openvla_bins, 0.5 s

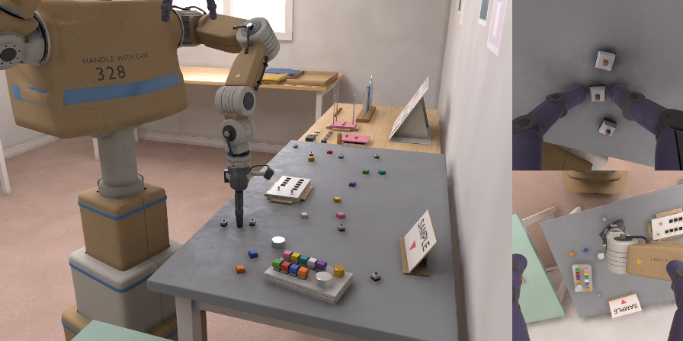R -144 -345 1018, 0 94 34, 60 -28 75, 126, tips 0 -74 146, 0 74 147. L -42 124 1190, 1 94 34, 2 34 -94, 21, tips 0 19 146, 0 -18 147. Base. Camera 1378, -1 -94 -34

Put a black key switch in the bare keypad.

128 128 128 128 128 128 255 128 128 128 128 128 128 129 126 127 128 128 128 0 128 126 127 128 130 128 128 128 128
